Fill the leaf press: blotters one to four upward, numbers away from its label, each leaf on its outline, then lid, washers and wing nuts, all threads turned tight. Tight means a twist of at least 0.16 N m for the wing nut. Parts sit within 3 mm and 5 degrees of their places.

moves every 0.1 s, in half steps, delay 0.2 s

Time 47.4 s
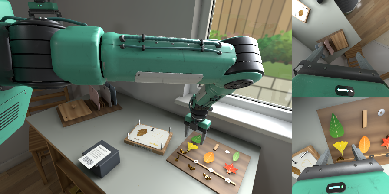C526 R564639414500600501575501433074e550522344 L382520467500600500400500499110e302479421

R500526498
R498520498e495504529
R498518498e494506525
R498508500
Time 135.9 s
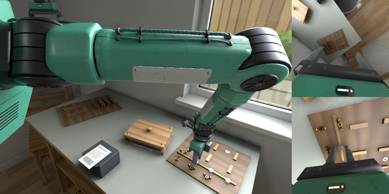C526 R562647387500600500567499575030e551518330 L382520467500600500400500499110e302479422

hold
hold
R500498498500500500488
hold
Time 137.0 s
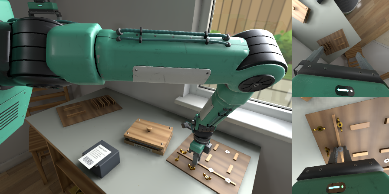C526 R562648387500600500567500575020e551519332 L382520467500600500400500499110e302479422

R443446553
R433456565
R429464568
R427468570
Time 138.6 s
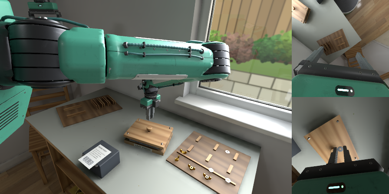C526 R507625443500600500567500574020e544528368 L382520467500600500400500499110e302479422

R460518536
R479510516
hold
hold
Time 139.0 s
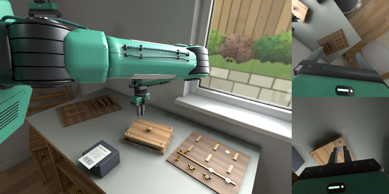C526 R495629455500600500567500574020e537533382 L382520467500600500400500499110e302479422

hold
hold
R498498500
hold
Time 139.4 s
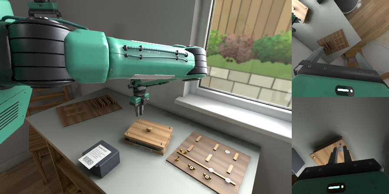C526 R494630455499600500567500574020e536534383 L382520466500600500400500499110e302479422

hold
R499514496
R499528494
R497528494
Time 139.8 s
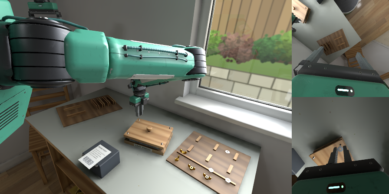C526 R494630456499600500567500574020e536534383 L382520467500600500400500499110e302479422

R497522496
R500514498
R500508498e492498514
R497506496e492498514
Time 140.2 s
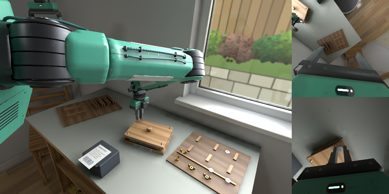C526 R494636455500600500567500574020e535536384 L382520467500600500400500499110e302479422

R497506496500500500507e493508507
hold
hold
hold
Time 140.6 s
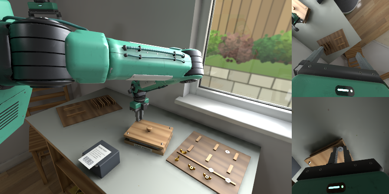C526 R494638455499600500567500574025e534536385 L382520467500600500400500499110e302479422

R498498498
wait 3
R505470493
R513444483
R534436461
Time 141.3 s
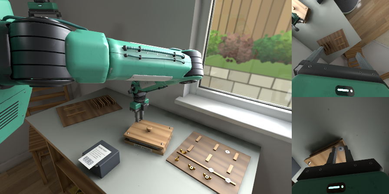C526 R494638455499600500567500574027e534537385 L382520467500600500400500499110e302479422

R554444441
R569464431
R574482426
R575496423
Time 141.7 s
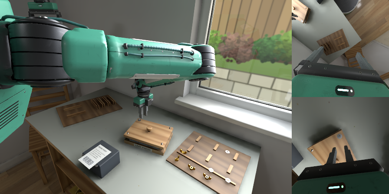C526 R501626448500600501567500574027e541530374 L382520467500600500400500499110e302479422

R575502423
R575508423
R573510424500500498503
R573514424
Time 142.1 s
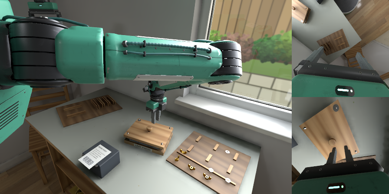C526 R518625431499600501567500574027e548525355 L382520467500600500400500499110e302479422

R576516425
R576518425
R574518426
R574520426
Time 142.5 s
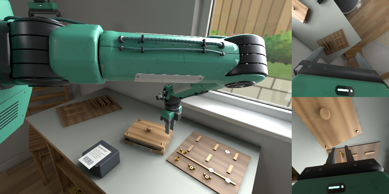C526 R535628415500600500567499574030e551520339 L382520467500600500400500499110e302479422

R573520424e500486457
R573518424e501488461
R573518424e498490468
R574518426e498488476
